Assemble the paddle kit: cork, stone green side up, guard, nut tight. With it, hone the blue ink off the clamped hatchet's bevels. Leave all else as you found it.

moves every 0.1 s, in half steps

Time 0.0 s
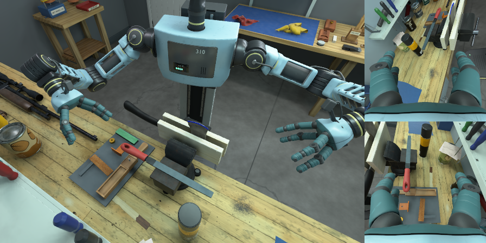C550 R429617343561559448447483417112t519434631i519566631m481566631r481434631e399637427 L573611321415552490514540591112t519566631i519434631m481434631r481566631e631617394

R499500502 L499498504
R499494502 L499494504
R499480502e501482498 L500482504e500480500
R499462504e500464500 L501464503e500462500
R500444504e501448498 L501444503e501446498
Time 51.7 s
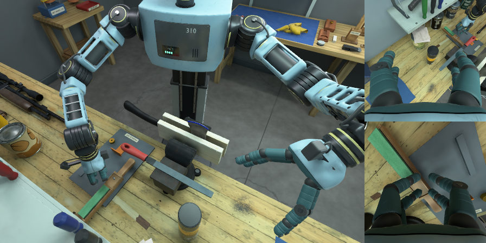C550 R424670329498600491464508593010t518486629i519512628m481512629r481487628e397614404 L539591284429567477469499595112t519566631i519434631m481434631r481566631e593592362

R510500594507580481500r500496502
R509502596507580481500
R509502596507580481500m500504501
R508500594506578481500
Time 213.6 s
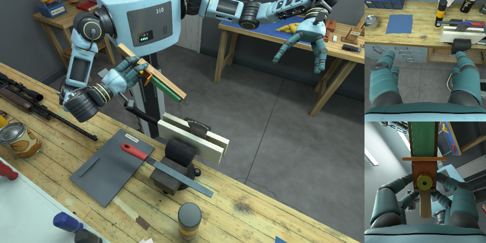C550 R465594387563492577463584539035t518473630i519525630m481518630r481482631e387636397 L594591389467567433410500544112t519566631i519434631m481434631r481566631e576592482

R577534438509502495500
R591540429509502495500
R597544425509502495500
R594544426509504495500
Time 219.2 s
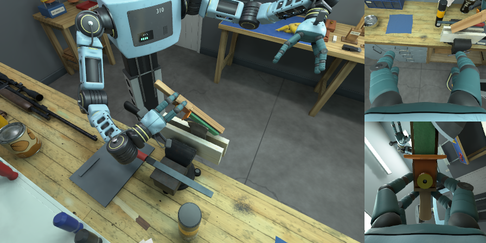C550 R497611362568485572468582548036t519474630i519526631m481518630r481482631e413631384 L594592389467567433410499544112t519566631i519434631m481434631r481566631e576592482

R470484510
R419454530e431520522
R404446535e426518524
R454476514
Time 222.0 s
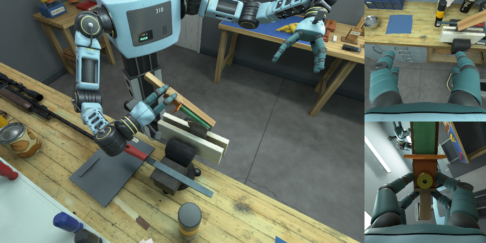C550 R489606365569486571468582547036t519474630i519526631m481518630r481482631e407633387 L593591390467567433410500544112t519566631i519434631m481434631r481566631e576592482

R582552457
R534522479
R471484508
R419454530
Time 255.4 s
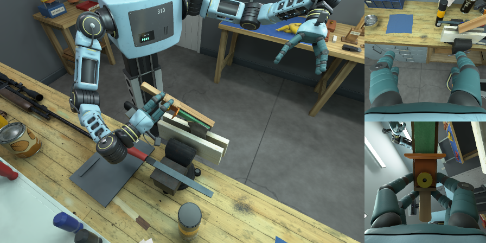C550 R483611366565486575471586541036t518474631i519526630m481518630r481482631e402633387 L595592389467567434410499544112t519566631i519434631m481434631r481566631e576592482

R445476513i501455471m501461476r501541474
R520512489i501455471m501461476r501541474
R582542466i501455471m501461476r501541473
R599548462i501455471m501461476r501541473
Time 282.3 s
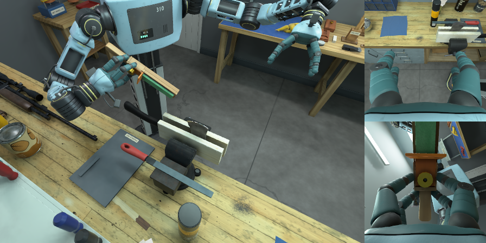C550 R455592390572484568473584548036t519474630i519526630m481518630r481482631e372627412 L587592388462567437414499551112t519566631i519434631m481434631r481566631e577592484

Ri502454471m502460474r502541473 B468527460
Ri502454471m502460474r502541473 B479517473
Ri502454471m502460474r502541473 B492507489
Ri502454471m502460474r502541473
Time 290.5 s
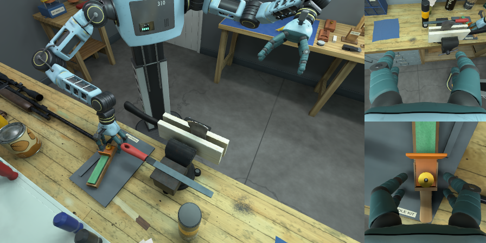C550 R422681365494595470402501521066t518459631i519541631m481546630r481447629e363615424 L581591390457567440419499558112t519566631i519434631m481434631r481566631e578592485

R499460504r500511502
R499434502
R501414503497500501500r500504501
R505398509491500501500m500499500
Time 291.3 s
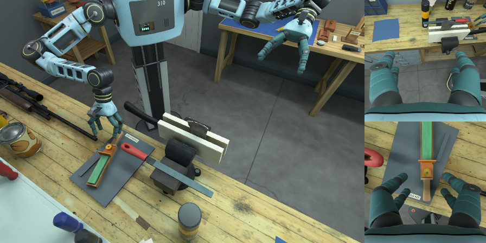C550 R424655368492591459402500520066t518459631i519541631m481541631r481459631e359605423 L581591391457567440419499558112t519566631i519434631m481434631r481566631e578592485

R511448522481500503500
R506470513488500502500
R501486507
hold
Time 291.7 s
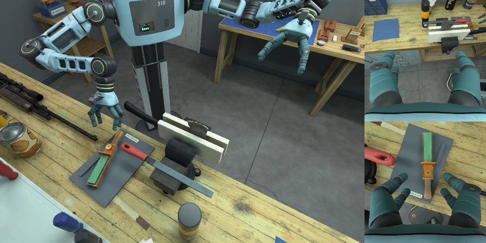C550 R425648371491587451402501521066t518459631i519541631m481541631r481459631e358604423 L581591391457567440419499558112t519566631i519434631m481434631r481566631e578592485

hold
hold
hold
hold
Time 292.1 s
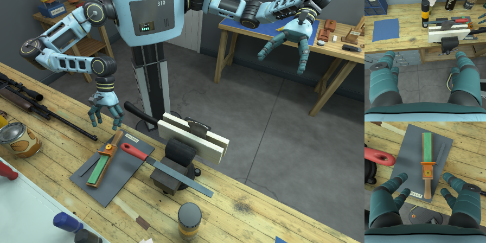C550 R425648371490587451402501521066t518459631i519541631m481541631r481459631e358604423 L581591391457567440419499558112t519566631i519434631m481434631r481566631e578592485

hold
hold
hold
hold
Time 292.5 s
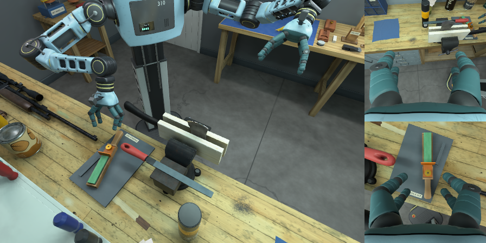C550 R425648371490587451402501521066t518459631i519541631m481541631r481459631e358604423 L581591391457567440419499558112t519566631i519434631m481434631r481566631e578592485

done
